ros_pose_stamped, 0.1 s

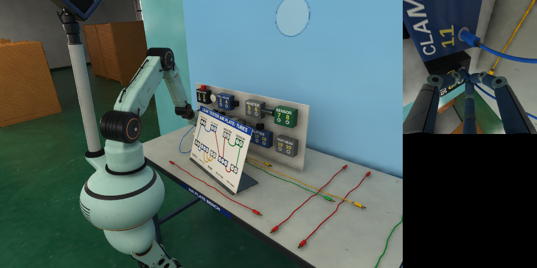R 611 291 109, 70 35 -63, -71 35 -61, 9, tips 0 -18 147, 7 4 143, -9 5 144. Base. Camera -376 -929 738, 58 71 -41, 75 -66 -7
pose: {position: {x: 0.6115, y: 0.2907, z: 0.1094}, orientation: {x: -0.564, y: 0.703, z: -0.093, w: 0.423}}
gripper: {position: 0.0087}
thumb: {thumb_x: 0.0000, thumb_y: -0.0181, thumb_z: 0.1467}
index: {index_x: 0.0072, index_y: 0.0045, index_z: 0.1431}
middle: {middle_x: -0.0092, middle_y: 0.0048, middle_z: 0.1436}
base: {forward: 0.0000, left: 0.0000, turn_left: 0.000}

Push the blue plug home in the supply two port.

pose: {position: {x: 0.6247, y: 0.2907, z: 0.1115}, orientation: {x: -0.560, y: 0.703, z: -0.096, w: 0.428}}
gripper: {position: 0.0170}
thumb: {thumb_x: 0.0000, thumb_y: -0.0176, thumb_z: 0.1467}
index: {index_x: -0.0150, index_y: -0.0053, index_z: 0.1270}
middle: {middle_x: 0.0141, middle_y: -0.0054, middle_z: 0.1271}
base: {forward: 0.0001, left: 0.0000, turn_left: 0.000}
